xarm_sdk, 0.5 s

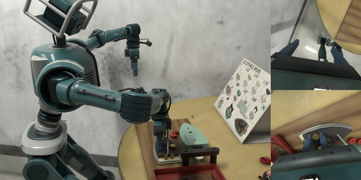R 387 -174 831, 0 0 -100, 13 99 0, 25. L 341 297 1008, 0 1 -100, 0 -100 -1, 110. Base. Camera 203 -1235 1467, 9 93 -35, 99 -10 -4
right.set_servo_cartesian([387.1, -174.2, 831.4, -180.0, -0.1, 172.3])
right.set_gripper_position(192)
left.set_servo_cartesian([340.6, 297.0, 1008.4, -179.7, 0.1, -0.1])
left.set_gripper_position(850)
base.move(0.0, 0.0, 0.0)

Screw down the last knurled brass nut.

right.set_servo_cartesian([387.0, -174.0, 831.3, -179.9, -0.1, 157.6])
right.set_gripper_position(2)
left.set_servo_cartesian([340.4, 297.0, 1008.3, -179.7, 0.1, -0.1])
base.move(-0.2, 0.1, 0.0)
